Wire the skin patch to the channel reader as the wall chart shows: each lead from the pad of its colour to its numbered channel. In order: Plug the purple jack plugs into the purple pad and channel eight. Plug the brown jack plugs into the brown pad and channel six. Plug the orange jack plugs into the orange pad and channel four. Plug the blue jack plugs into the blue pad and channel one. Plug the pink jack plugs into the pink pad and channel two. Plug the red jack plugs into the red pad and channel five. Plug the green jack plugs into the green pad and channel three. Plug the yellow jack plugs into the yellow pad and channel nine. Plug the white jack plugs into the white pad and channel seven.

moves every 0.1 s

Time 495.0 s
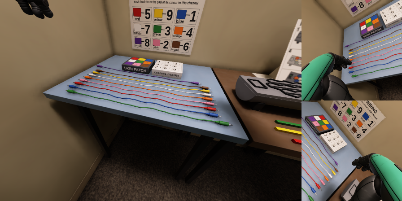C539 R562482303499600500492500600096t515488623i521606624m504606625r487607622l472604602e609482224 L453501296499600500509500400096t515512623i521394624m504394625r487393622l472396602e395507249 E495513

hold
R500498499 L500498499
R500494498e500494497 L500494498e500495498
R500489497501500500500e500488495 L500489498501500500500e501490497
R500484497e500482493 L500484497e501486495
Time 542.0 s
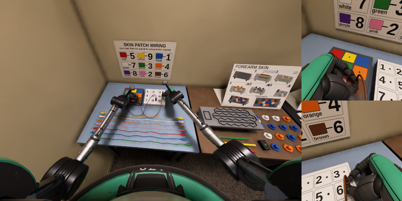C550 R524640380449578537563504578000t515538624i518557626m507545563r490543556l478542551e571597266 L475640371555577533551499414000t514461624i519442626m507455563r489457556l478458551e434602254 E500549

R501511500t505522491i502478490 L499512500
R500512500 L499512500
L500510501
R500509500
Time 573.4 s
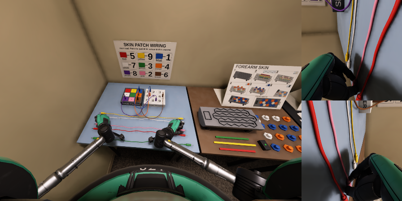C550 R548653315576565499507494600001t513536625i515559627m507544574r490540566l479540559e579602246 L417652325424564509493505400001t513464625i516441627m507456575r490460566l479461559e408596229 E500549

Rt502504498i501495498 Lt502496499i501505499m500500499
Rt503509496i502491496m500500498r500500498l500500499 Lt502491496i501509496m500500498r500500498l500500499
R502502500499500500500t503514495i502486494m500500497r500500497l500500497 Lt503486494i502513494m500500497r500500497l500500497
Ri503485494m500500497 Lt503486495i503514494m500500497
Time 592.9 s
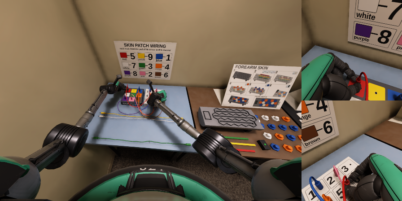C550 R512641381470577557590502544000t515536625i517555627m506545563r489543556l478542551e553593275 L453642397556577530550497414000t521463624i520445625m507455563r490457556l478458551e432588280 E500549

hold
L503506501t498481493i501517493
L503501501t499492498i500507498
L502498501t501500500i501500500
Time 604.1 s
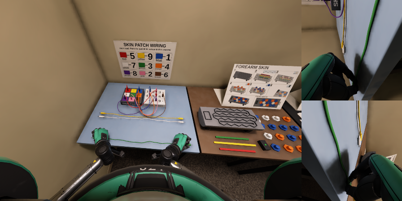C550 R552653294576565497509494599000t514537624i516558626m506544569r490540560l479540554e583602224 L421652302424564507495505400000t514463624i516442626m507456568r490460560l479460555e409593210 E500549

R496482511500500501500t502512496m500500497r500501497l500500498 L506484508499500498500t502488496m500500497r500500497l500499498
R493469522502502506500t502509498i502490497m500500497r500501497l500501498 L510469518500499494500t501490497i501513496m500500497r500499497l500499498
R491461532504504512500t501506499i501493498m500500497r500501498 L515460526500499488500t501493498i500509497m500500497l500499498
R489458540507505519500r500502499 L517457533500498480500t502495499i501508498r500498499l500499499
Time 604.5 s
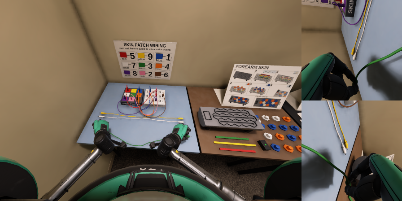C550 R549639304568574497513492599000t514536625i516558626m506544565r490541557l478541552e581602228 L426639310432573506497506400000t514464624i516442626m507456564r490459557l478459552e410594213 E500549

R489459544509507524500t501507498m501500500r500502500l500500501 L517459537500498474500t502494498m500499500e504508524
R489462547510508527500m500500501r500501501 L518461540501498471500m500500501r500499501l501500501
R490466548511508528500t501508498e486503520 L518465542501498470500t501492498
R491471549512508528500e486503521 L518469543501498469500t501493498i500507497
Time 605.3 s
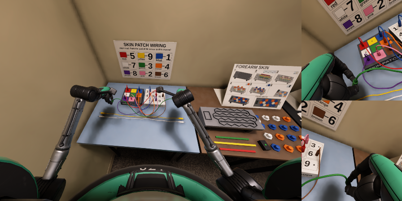C550 R538616346494598517546487588000t514536625i516558626m506545564r490543557l479541552e570604246 L444616346512599506508505400000t514464624i516442626m507455564r490458557l479459552e421602242 E500549

R493487552512508530500t502514495i502486495e502493523 L518487547501498468500t502486496i502513496l500499499
R492492552512509530500m500500499e504492522 L517491547501498468500i502514495
R492495552512509529500e502492522 L518496548501497470500
R488502556510507524500e499490529 L522504551501497475500e510488536
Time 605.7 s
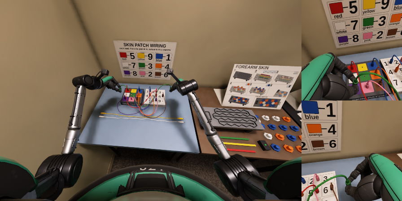C550 R532612369458584535560497580000t513537624i516557626m506545563r490543556l478542551e570601256 L453612367553584507512501401000t514464625i516443626m507455563r490457556l478458551e429600258 E500549

R483509559507505518500e498484538 L527512552500498481500e502483536
R483525554504503510500e499481538 L523528544500498490500e502484530
R486539542e497481532 L519543532e504488521
R492544524e500486521 L511547516e502494510
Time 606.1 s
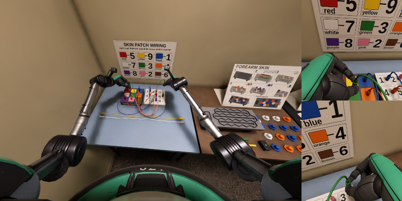C550 R525623389449576539562501578000t513537624i516557626m506545563r490543556l478542551e569594271 L464624383564576507512499401000t514464625i516443626m507455563r490457556l478458551e431593271 E500549

R498541509e500493509 L504542505e502498503
R502533500e498499502 L500533499
R501523498e497502499 L499523498i503515494
R500513499t503511497i502488496r499500499e498501499 L499513498t502488496i502513496
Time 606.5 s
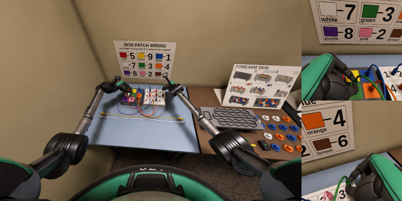C550 R525635391449576540562501578000t513537624i516557626m506545563r490543556l478542551e568592274 L464635384564577508513499401000t514464625i516443626m507455563r490457556l478458551e432592273 E500549

Rt502507498i501492497 Lt502492497i502509497
Rt502506498i501493498m500500501r500500501l501500501 Lt502493498i501508498m500500501l500501500
Rm500499502l501499502 L500500500m500501502r500500501l501501501
Ri501494498r500499502 Lr500501502
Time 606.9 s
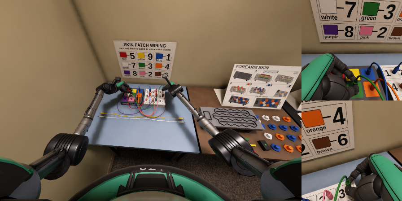C550 R525635391449576540562500578001t514536624i516558626m506545564r490543557l478542552e568592274 L464636384563577508513499401001t514465625i516443626m507455564r490457557l478459552e432593272 E500549

Ll501500501
R501501499t502510497i502490496 L500501501499500499500t502489497i502511496
R501503500499501502500t502511497m500500499r500501499l500500499 L501502502497500499500t502488497i502512496m500499499r500499499l500500499
R501504500498501503500m500501498r500501498l500501499 L502503501496500499500r500499498
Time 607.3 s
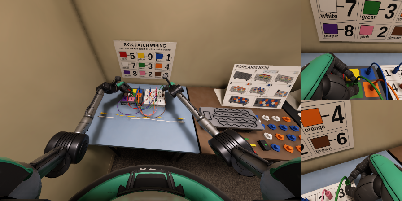C550 R525636391448576540563502578000t514536624i516557625m506544565r490542558l478541552e568592274 L464637385564576506513497401000t514465625i517443626m507455564r490458558l478459552e432592274 E500549

R500505500 L501504500
R500505500i501490497l500501499 L500505500t502488496m500500499l500499499e495497502
R500504500 L500505500e493497502
R500503500 L499504500e495498501
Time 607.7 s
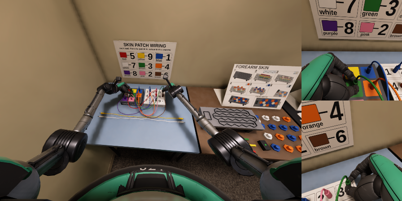C550 R525638391448576539563503578000t514536624i516558626m506545563r490543556l478542551e567592274 L464639385565576505513495401000t514464625i517443626m507455563r490457556l478458551e431591275 E500549

R500504500 L500504500
R500504500 L500505500
R500505500 L500505500t502487496i501514495
R500505500t502513496i502487496 L500506500t502485495i502516494
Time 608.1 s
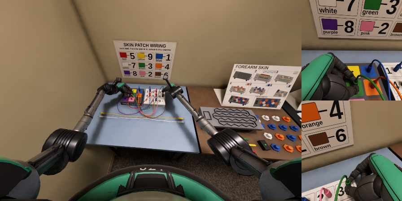C550 R525639391448576539563503578000t514536624i516558626m506545563r490543556l478542551e567592274 L464640385564576505513496401000t514464625i516443626m507455563r490457556l478458551e431590275 E500549

R500506499t502515495i503485495 L500506500t502483494i503518493
R500505500t502517494i503483493 L500506500t503480493i504520492
Rt502519493i503481492 Lt502478492i503521491
R500503500t502521492i502480491 Lt502477491i500523489
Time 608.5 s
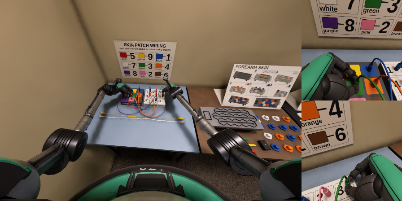C550 R525640391448576539563503578000t514537624i519557626m506545563r490543556l478542551e566592275 L464641385565576505513495401000t515463624i521444626m507455563r490457556l478458551e431590276 E500549

Rt503522491i502479491
hold
hold
hold
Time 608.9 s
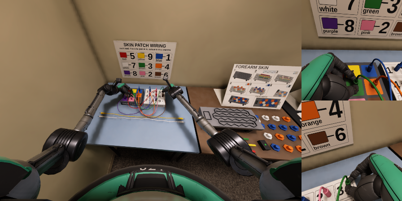C550 R525640391448576539563503578000t514537624i516557626m506545563r490543556l478542551e566592274 L464641385565576505513496401000t514463624i518444626m507455563r490457556l478458551e431590276 E500549

R500505500 L500505500
R500506501t503522491i504478490 L500506500t503476491i502524489
R500509500 L500508500
R500511500 L500510500
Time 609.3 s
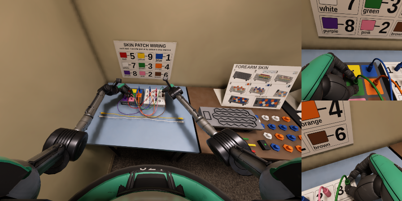C550 R525641392448575540563503578000t514537624i518557626m506545563r490543556l478542551e566592275 L464641385565576506513496401000t514463624i518444626m507455563r490457556l478458551e431590276 E500549

R500512500 L500512500t504476490
R500513500 L500513500
R500511500
R500510500 L500510500
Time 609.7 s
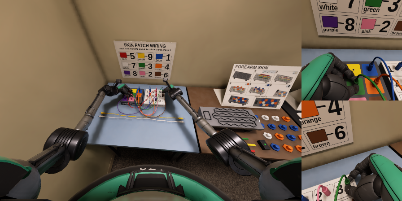C550 R525642392447575540563503578000t515537624i518557626m506545563r490543556l478542551e565592275 L464642386565576506513496401000t515463624i518444626m507455563r490457556l478458551e431590277 E500549

hold
hold
R500507500t501517494i501483493 L500507500
R500503500t500506498i500494498 L500503500t502483493i502517492m500500502r500501502l500501501
R500501500t500499500i501500500 L500501500t500496498i499504497m500501506r500503504l501502505
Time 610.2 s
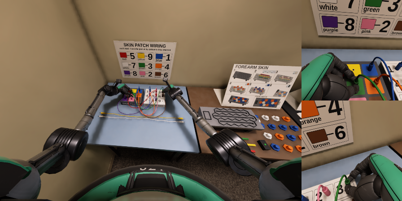C550 R525642391448575540563503578000t515537624i517558626m506545563r490543556l478542551e566592275 L464642385565576505513496401000t515464624i519444626m507455563r490458557l478458551e431590276 E500549

R501499500i501501500 L500498500t500505500i497495499m500503509r500502508
R502498499t500498500i500502500 L498497499t500505500i496493500m499501509r500501507
R503496497t500498500 L496496499t500505500m499499508l500500502
R505489495t500496500i499504500 L493489499m499499504r500500502l500500502
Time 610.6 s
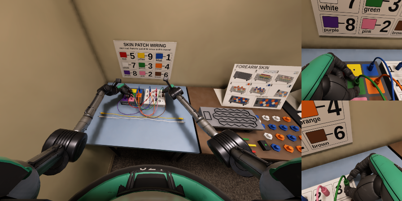C550 R526641390448576539563504577004t515534624i518560626m506545563r490543556l478542551e567593273 L463641384564576505513495401007t515469624i516437625m506457574r490460565l478460556e431590275 E500549

R507480492500499499500t500497500m500499503r500499502l500499502 L490481497500500501500t500501500m500499503
R511471485498498493500i498502500m500500506r500497504l500499503 L484471493501501507500i500501500m500499502r500500501l500500502
R513467478495496487500m500500506r500498506l501498505e526497494 L478466488501502513500i500501500m500499501
R514470473492493479500m500501504r500499503l501499503e526492500 L475469483500503522500m500500499
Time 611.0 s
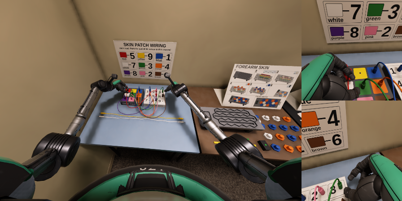C550 R530630384454582536561500579008t515531624i516563626m506545568r490540560l478541554e575593270 L456631381557582505513498401009t515470624i516437626m506456577r490460566l478460559e424591271 E500549

R513477470489491472500m500500502r500500502l501498503 L475477479500503529500m500500498l501501501
R512485469488490469500m500500502r500500502l501499503 L475486477500504533500
R511491467488490468500m500500502 L475492475500504534500
R511498465487491468500i499500499m500500502r500500502l500500502 L475498474500504534500
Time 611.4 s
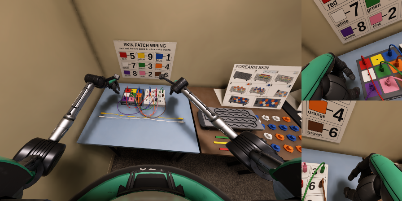C550 R537624370489598518548489587008t515531624i516563626m506545571r490540563l479539558e582590271 L444624372516599504508503400008t515470624i516438626m506456575r490460566l479461559e414590265 E500549

R510502465487491468500m500500502r500500502 L476503473500503534500
R510507465487490468500r500500502l500500501 L476508472500503534500
R509511466488490467500m500499501e503495505 L477512472500504534500
R509516466488491467500m500499501 L478517473499504534500
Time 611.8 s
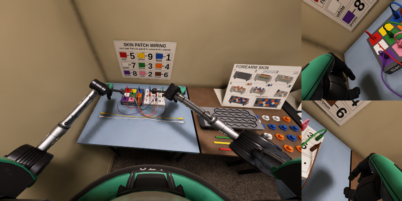C550 R543627355533594503529486595008t515531624i515563625m506545573r490540566l479539559e584588272 L432627361468595506501507400008t515470624i516438626m506456575r490460566l479461559e407589259 E500549

R508519467488491468500 L479521474499503533500
R507523469488491470500 L480524476500503532500
R506527472489492473500 L482528477500503529500
R506531476492495481500 L484531481500502520500
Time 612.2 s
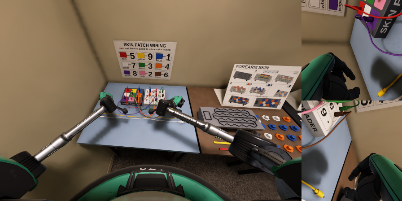C550 R548635342570571497512493599007t515531624i515563625m506544574r490540566l479539559e582589272 L422635350430571508494505400008t515470624i516438626m506456575r490460566l479461559e405590254 E500549

R506532481496498490500 L487532485500501510500
R504527488499499496500 L492526491
R502519494 L497518496
R501509498 L499509498
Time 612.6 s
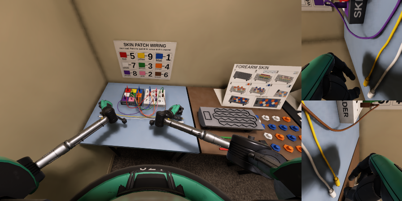C550 R550646336577564496509495599007t515531624i515563625m506544574r490540566l479539559e580592269 L419646346424565509492505400008t515470624i516438626m506456575r490460566l479461559e406592251 E500549

hold
L500500500
R500500500 L500500500
R500501500 L500501500
R499505501 L500505501
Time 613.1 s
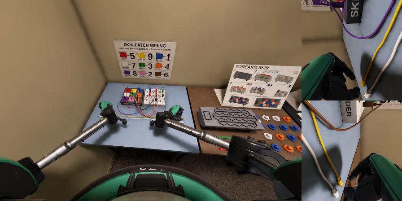C550 R550647336577564496509495599007t515531624i515563625m506544574r490540566l479539559e580592269 L418647346424565509492505400008t515470624i516438626m506456575r490460566l479461559e406592251 E500549

R499510501 L501509501500499501500
R500513501e496500502 L501512501
R500513500 L500513500
R500509500 L500510500
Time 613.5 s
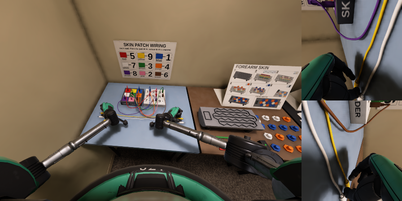C550 R550652336577564496509495599007t515531624i515563625m506544574r490540566l479539559e578592269 L418652346424564508493505400008t515470624i516438626m506456575r490460566l479461559e409593251 E500549

R500506499 L500507500
R500503500t501499500
R500502500499500501500
Lt503499501
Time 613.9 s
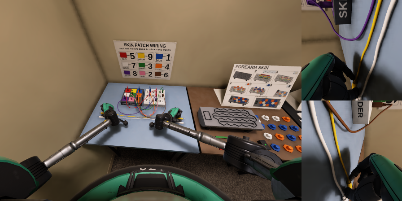C550 R549653337576565496509495599007t513532624i515563625m506544574r490540566l479539559e577593269 L419653347424564509493505400008t513470624i515438626m506456575r490460566l479461559e409594252 E500549

Rt503498501
Rt504498501 Li500499500
Ri500501501 Lt504499500
Rt503501501i500500501 Lt503496500i500503500
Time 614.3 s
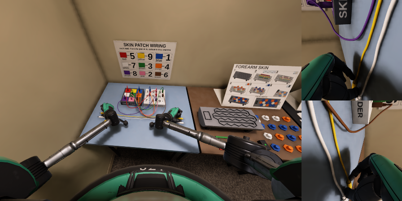C550 R549653337576565496509495599007t513532624i515562625m506544574r490540566l479539559e577593269 L419653347424564509493505400008t513469625i515437626m506456575r490460566l479461559e409594252 E500549

Rt502504500i500496500 Lt502493500i500505500
R501502500t502505500i501495500 Li500506500
Rt502506500i501494500 Lt502493500i501507500
Rt502505500i501493500 Li501508499
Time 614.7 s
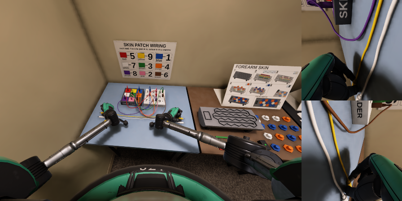C550 R549653337576565496509495599002t513536625i515560627m506544574r490540566l479539559e578593269 L419653347424564509493505400001t513464625i515441627m506456575r490460566l479461559e409594252 E500549

Rt502505500i501492499 Lt502494498i501507498m500500499
Rt502504499i501493498 L499503499t503489496i502511496m500500497r500500497l500500498
Rt502509497i502489496m500500498r500500498l500500498 Lt503485494i503515494
Rt503513495i503484494m500500497r500500497l501500497 Lm500500497r500500497l501500497
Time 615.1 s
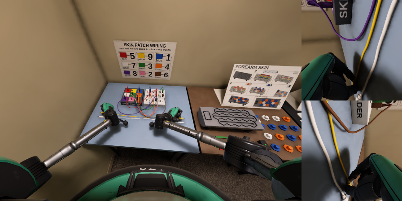C550 R549653337576565496509495599000t514537625i515559626m506544573r490540565l479539558e578593269 L419653347424564509493506400000t514462624i516441626m506456572r490460564l479461558e409594252 E500549

R501503499t503513495i503484494m500500497 Lt503486495i503516494m500500497r500500497
Rt502513495i503483494m500500497r500500497l501501497 Lt502486496m500500497r500500497l501499498
Rt502513496m500500497r500500497 Lm500500497r500500497l500500498
Rm500500497l500500498
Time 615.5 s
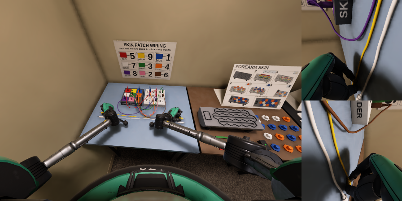C550 R549653337576565496509495599000t514538624i516559626m507544569r490540561l479540555e578593269 L419653347424564509493506400000t514462625i516441626m506456569r490460560l479461555e409594252 E500549

Rm500500497r500500497l500500498 Lm500500497r500499497l500500498
R501502499 L500502499
R499495500m500500497r500501497l500501498 L502495501m500500497r500499498l500499498
R497486502500500501500 L506485504500499498500e497496505
